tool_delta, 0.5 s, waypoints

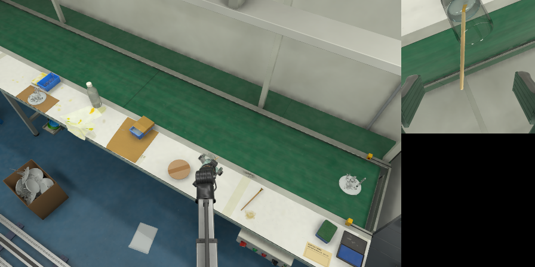R 70 1287 755, 17 67 73, -79 -35 51, 96. Base. Camera 1454, 1 81 59, 100 -1 0

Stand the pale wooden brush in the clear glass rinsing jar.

R493503445 B500500500
